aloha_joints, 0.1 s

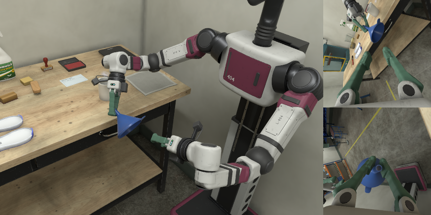R joints 23 50 85 -103 79 -125, 508 -284 124, 44 46 -77, -60 -48 -64, 8. L joints 41 10 70 -104 91 -111, 497 -8 174, -1 -91 -42, -74 29 -61, 31. Torso joints 818. Camera 970 494 792, -56 -60 -57, -77 64 7
[0.719, 0.175, 1.218, -1.809, 1.588, -1.944, 0.31, 0.403, 0.873, 1.490, -1.806, 1.378, -2.188, 0.08, 0.818]

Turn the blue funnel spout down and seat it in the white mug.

[0.739, 0.123, 1.114, -1.815, 1.552, -2.033, 0.31, 0.379, 0.771, 1.467, -1.731, 1.344, -2.225, 0.00, 0.818]
